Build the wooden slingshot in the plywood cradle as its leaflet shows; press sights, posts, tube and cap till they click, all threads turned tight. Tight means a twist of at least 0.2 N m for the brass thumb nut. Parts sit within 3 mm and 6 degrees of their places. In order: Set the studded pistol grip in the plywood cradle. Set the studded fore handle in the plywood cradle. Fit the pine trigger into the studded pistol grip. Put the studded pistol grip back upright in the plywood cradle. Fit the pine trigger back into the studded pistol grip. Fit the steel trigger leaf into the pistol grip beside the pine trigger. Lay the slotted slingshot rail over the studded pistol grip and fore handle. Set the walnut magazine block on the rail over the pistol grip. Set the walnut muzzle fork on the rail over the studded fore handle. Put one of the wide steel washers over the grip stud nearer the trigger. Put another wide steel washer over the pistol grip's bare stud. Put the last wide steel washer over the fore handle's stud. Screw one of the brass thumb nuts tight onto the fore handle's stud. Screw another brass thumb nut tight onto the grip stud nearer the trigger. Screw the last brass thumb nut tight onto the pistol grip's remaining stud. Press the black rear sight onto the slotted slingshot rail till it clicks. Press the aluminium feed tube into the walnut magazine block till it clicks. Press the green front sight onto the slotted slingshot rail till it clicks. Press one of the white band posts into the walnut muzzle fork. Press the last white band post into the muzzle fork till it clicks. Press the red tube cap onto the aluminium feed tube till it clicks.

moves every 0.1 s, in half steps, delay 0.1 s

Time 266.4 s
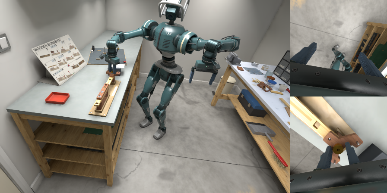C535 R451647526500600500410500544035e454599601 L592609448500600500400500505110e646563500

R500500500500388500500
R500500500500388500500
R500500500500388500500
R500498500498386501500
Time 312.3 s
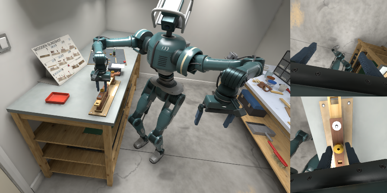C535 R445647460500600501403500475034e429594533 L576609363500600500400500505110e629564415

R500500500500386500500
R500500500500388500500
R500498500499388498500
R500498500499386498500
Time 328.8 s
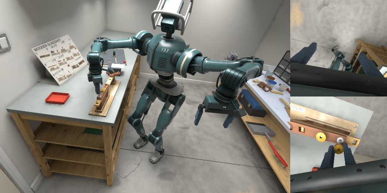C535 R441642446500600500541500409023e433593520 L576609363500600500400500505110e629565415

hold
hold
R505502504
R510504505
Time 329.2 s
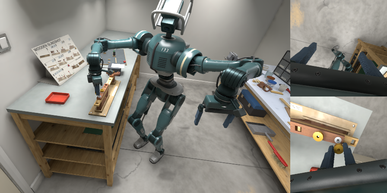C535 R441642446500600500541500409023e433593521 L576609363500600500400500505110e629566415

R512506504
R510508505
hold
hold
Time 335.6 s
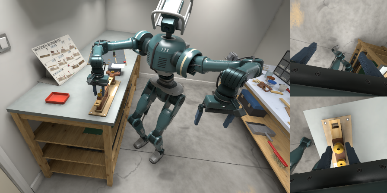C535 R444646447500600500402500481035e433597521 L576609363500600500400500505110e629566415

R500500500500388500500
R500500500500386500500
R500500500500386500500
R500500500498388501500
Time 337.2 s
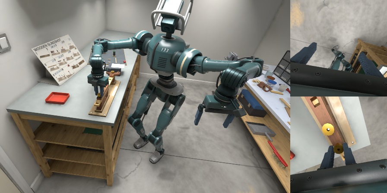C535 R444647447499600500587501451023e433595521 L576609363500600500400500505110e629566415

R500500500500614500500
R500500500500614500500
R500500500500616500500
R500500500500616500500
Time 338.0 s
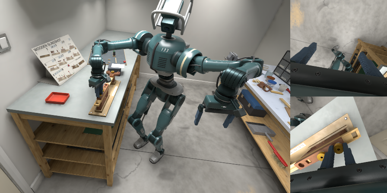C535 R444647447500600500443500418023e433596521 L576609363500600500400500505110e629566415

R500500500500614500500
R498500501500614500500
R500500500500614500500
R500500500500616500500
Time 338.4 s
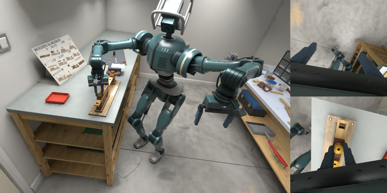C535 R444647447499600500401499487023e433597521 L576609363500600500400500505110e629566415

R500500500500616500500
R500500500500614500500
R500500500500614500500
R500500500500614500500
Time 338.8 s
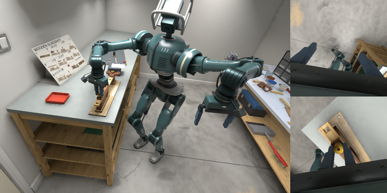C535 R444647447499600501424499565023e434598521 L576609363500600500400500505110e629566415

R500500500500614500500
R500500500499614498500
R500500500500614500500
R500500500500616500500
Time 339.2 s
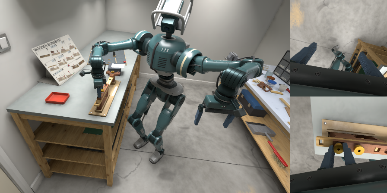C535 R444647447500600501497499600023e434600520 L576609363500600500400500505110e629566415

R500500500500616500500
R500500500500614500500
R500500500500606500500
R500500500500592500500
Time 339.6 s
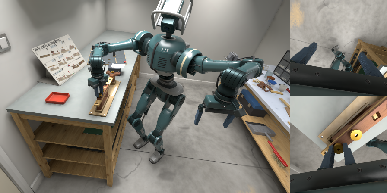C535 R444647447499600501572500570023e434601520 L576609363500600500400500505110e629566415

R500500500500558500500
hold
hold
hold
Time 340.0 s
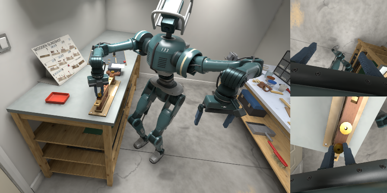C535 R444647447499600501591500541023e434602520 L576609363500600500400500505110e629566415

R500500500500454500512
R500500500500408500500
R500500500500388500500
R500500500500388500500
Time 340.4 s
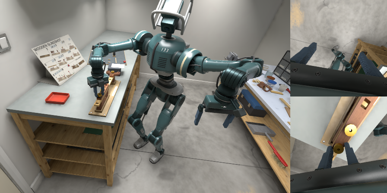C535 R444647447499600501566500575035e434601520 L576609363500600500400500505110e629566415

R500500500500388500500
R500500500500388500500
R500500500500388500500
R500500500500386500500
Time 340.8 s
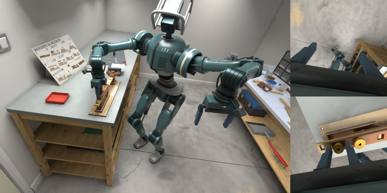C535 R444647447499600501490499600035e434599520 L576609363500600500400500505110e629566415

R500500500500386500500
R500500500499388498500
R500500500499388498500
R498500501498388501500
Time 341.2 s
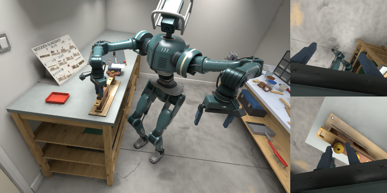C535 R444647447500600501421500561035e433598521 L576609363500600500400500505110e629566415

R500500500498386501500
R500500500500386500500
R500500500500388500500
R500500500500388500500
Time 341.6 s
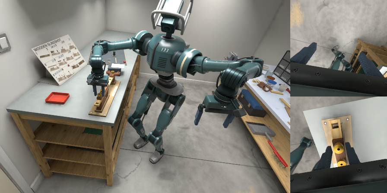C535 R444647447500600500402500482035e433597521 L576609363500600500400500505110e629566415

R500500500500388500500
R500500500500388500500
R500500500498386501500
R500500500498386501500
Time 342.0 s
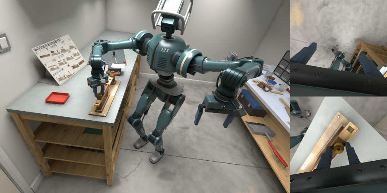C535 R444647447500600501445500416035e433596521 L576609363500600500400500505110e629566415

R500500500500388500500
R500500500500388500500
R500500500500388500500
R500500500500388500500
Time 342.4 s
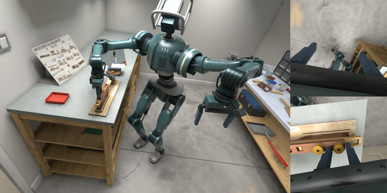C535 R444647447500600500525500403035e433596521 L576609363500600500400500505110e629566415

R500500500500386500500
R500500500500386500500
R500500500500388500500
R500500500500404500479
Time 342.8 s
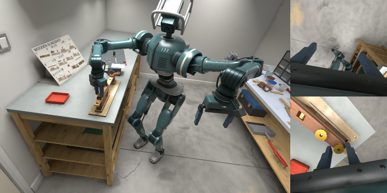C535 R444647447500600500588500452035e433595521 L576609363500600500400500505110e629566415

R500500500500478500500
R500500500500562500500
R500500500500606500500
R500500500500614500500
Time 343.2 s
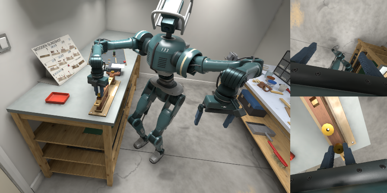C535 R444647447500600500587500450023e433595521 L576609363500600500400500505110e629566415

R500500500500614500500
R500500500500614500500
R500500500500614500500
R500500500500616500500
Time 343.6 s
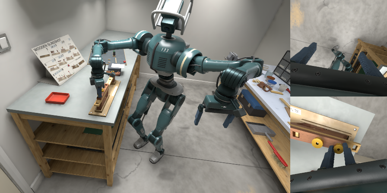C535 R444647447500600500522500402023e433596521 L576609363500600500400500505110e629566415

R500500500502616499500
R500500500502614499500
R500500500500614500500
R500500500500614500500
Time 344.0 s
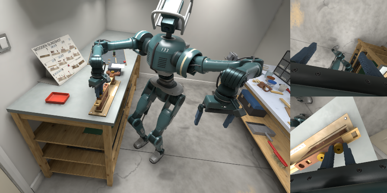C535 R444647447499600500442500419023e433597521 L576609363500600500400500505110e629566415

R500500500500614500500
R500500500499614498500
R500500500499616498500
R500500500499616498500
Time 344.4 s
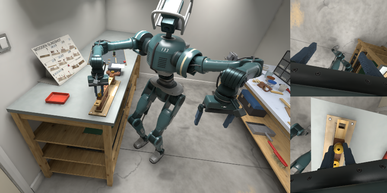C535 R444647447499600500401499488023e433598521 L576609363500600500400500505110e629566415

R500500500500614500500
R500500500500614500500
R500500500500614500500
R500500500499614498500
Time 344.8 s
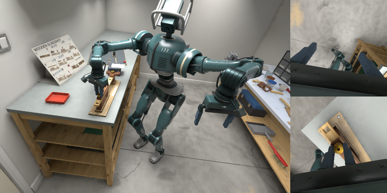C535 R444647447499600501425499566023e434599521 L576609363500600500400500505110e629566415

R500500500499616498500
R500500500500616500500
R500500500500614500500
R500500500500614500500
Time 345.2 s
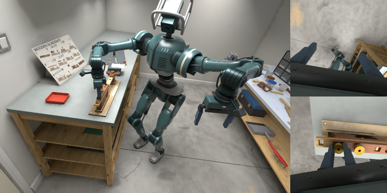C535 R444647447499600501498499600023e434600520 L576609363500600500400500505110e629566415

R500500500500614500500
R500500500500614500500
R500500500498606501500
R500500500498590501500
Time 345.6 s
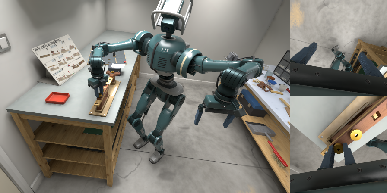C535 R444647447500600501572500569023e434601520 L576609363500600500400500505110e629566415

R500500500500556500500
hold
hold
hold
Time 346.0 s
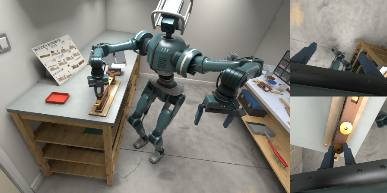C535 R444647447499600501591500541023e434602520 L576609363500600500400500505110e629566415

R500500500500454500512
R500500500500408500500
R500500500500388500500
R500500500500388500500
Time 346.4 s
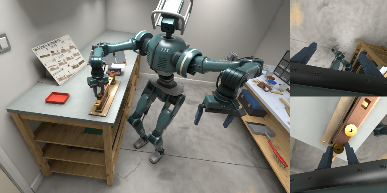C535 R444647447499600501566500575035e434601520 L576609363500600500400500505110e629566415

R500500500500388500500
R500498500500388500500
R500498500500388500500
R500500500500386500500
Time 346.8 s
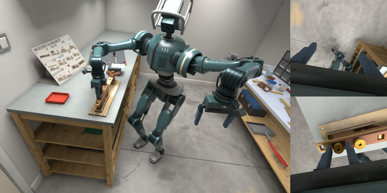C535 R444647447499600501490499600035e434599520 L576609363500600500400500505110e629566415

R500502500500386500500
R500500500499388498500
R500500500499388498500
R500500500498388501500
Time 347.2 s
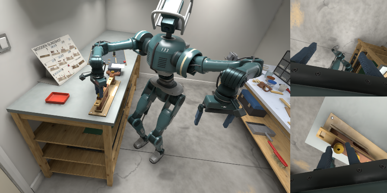C535 R444647447500600501420500560035e433598521 L576609363500600500400500505110e629566415

R500500500498388501500
R498500501500388500500
R498500501500388500500
R500500500500388500500
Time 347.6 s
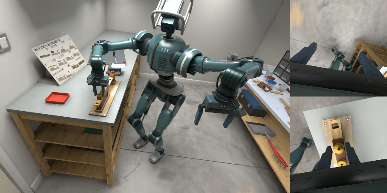C535 R444647447500600500401500483035e433597521 L576609363500600500400500505110e629566415

R500500500500386500500
R500500500500386500500
R500500500500388500500
R500500500498388501500
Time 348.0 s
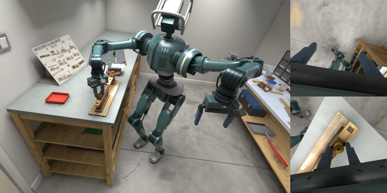C535 R444647447500600501446500416035e433596521 L576609363500600500400500505110e629566415

R500500500498386501500
R500500500500388500500
R500500500500388500500
R502500499500386500500
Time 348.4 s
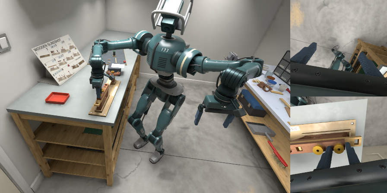C535 R444647447500600500524500403035e433596521 L576609363500600500400500505110e629566415

R500500500500386500500
R500500500500388500500
R500500500500388500500
R500500500500402500479
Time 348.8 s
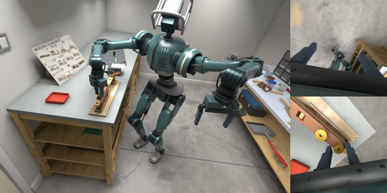C535 R444647447500600500588500452035e433595521 L576609363500600500400500505110e629566415

R500500500500480500500
R500500500500562500500
R500500500500606500500
R500500500500614500500
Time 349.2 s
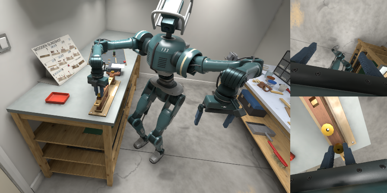C535 R444647447500600500587500450023e433595521 L576609363500600500400500505110e629566415

R500500500500614500500
R500500500500614500500
R500500500500614500500
R500500500500614500500
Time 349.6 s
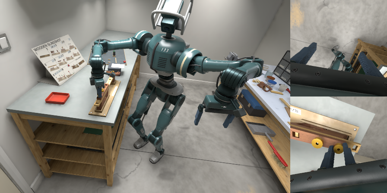C535 R444647447499600500522500402023e433596521 L576609363500600500400500505110e629566415

R500500500502616499500
R500500500502616499500
R500500500500614500500
R500500500500614500500
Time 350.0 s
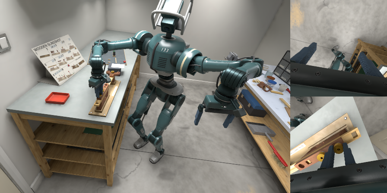C535 R444647447499600500442500419023e433597521 L576609363500600500400500505110e629566415

R500500500499614498500
R500500500499614498500
R500500500500614500500
R500500500500614500500
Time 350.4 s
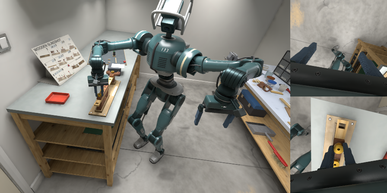C535 R444647447499600500401499488023e433598521 L576609363500600500400500505110e629566415

R500500500500616500500
R500500500499616498500
R500500500499614498500
R500500500500614500500
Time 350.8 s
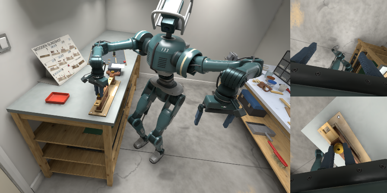C535 R444647447499600500425499566023e433599521 L576609363500600500400500505110e629566415

R500500500500614500500
R500500500500614500500
R500500500500614500500
R500500500500616500500
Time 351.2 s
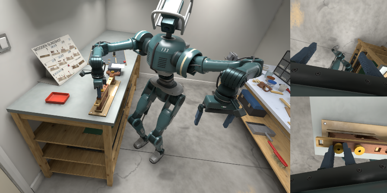C535 R444647447499600501498499600023e434600520 L576609363500600500400500505110e629566415

R500500500500616500500
R500500500498612501500
R500500500498604501500
R500500500499592498500
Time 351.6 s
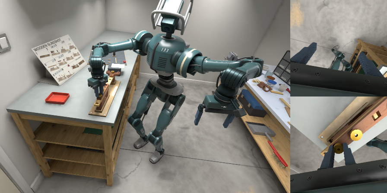C535 R444647447499600501572500570023e434602520 L576609363500600500400500505110e629566415

R500500500499558498500
hold
hold
hold
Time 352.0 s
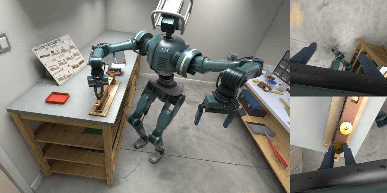C535 R444647447500600501591500541023e434602520 L576609363500600500400500505110e629566415

R500500500500454500512
R500500500500408500500
R500500500498388501500
R500500500498388501500
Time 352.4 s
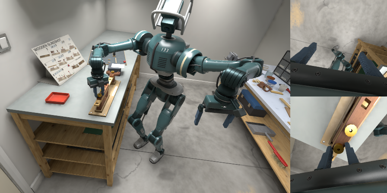C535 R444647447500600501566500575035e434601520 L576609363500600500400500505110e629566415

R500500500500388500500
R500500500500388500500
R500498500500386500500
R500498500500386500500
